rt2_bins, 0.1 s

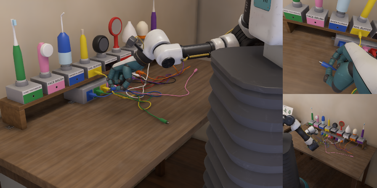R 393 -379 94, 33 31 -89, 68 -73 0, 0, tips 19 36 106, 19 55 108, 7 45 63, -10 43 56, -22 42 51. Base. Camera 389 734 533, -7 -92 -38, -100 8 -1

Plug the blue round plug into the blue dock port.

0 132 126 130 128 128 106 255 128 128 128 128 128 128 128 128 128 128 128 128 128 128 128 128 128 128
